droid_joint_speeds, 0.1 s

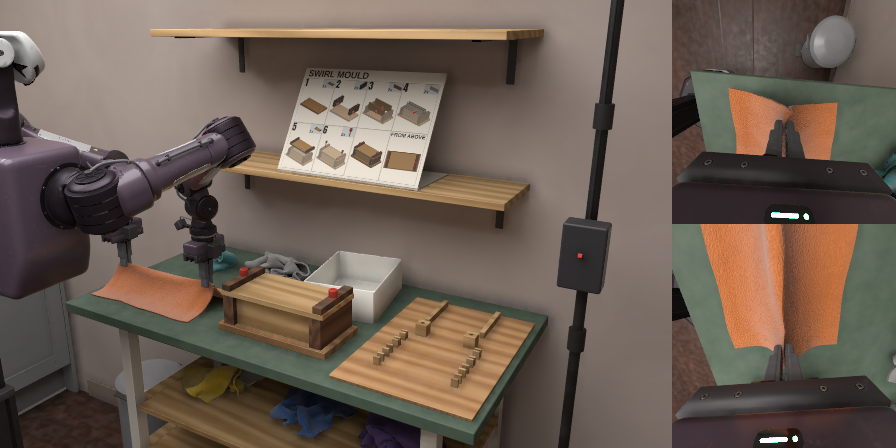R joints 107 19 -124 92 -60 14 -106, 503 -92 935, 0 0 -100, 100 -3 0, 4. L joints 105 37 -123 94 -65 10 53, 511 212 934, 0 0 -100, 100 -3 0, 4. Torso joints 777. Base. Camera -702 -1145 1588, 84 46 -30, 48 -88 0

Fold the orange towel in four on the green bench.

[0.12, -0.04, 0.03, -0.17, -0.10, 0.20, -0.12, 1.00, 0.11, -0.07, 0.04, -0.18, -0.13, 0.17, -0.11, 1.00, 0.001, 0.000, 0.000, 0.00]
